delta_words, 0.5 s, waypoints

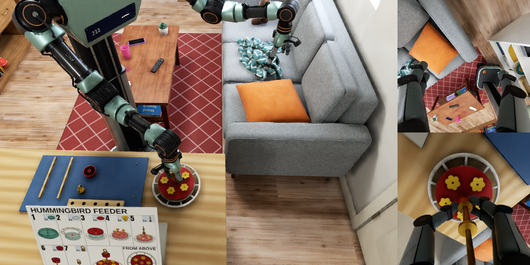R -126 1006 530, -1 100 0, -64 -1 77, 17, tips 0 -17 144, 12 17 146, -12 18 146. L 330 836 1023, 0 100 0, -67 0 -74, 126, tips 0 75 145, 12 -74 147, -12 -74 147. Base. Camera 1111, -2 80 60, 100 3 0

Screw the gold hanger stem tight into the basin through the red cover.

R right 2 down 4 away 1 tipaway 0 close 15t500520491i500485494m500483493 L left 1 up 1 near 1 tipaway 0 B500500500
